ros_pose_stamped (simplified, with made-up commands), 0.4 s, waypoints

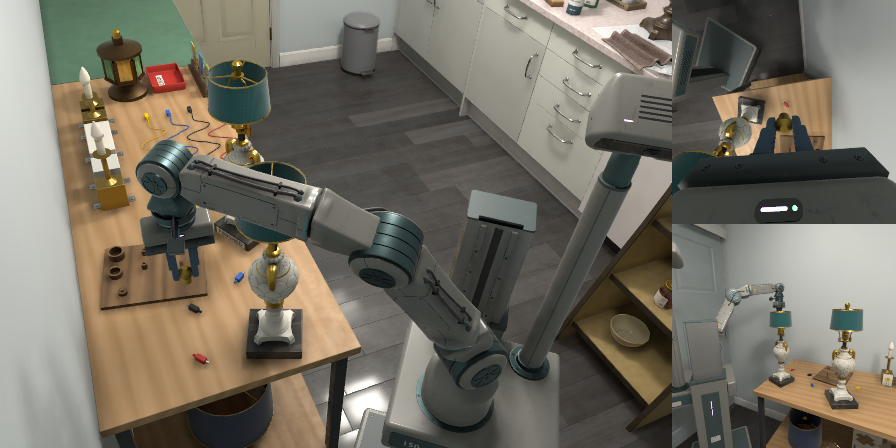R 179 -524 440, -1 0 -100, 57 -82 -1, 22. Base. Camera 798 -110 1204, -72 -17 -67, -28 96 5
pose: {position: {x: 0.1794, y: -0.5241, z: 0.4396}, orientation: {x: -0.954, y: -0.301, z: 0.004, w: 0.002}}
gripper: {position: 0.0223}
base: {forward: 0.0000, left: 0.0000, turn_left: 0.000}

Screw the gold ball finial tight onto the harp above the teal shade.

pose: {position: {x: 0.1083, y: -0.4787, z: 0.5197}, orientation: {x: -0.930, y: -0.366, z: 0.004, w: 0.005}}
gripper: {position: 0.0002}
base: {forward: -0.0001, left: 0.0000, turn_left: 0.000}
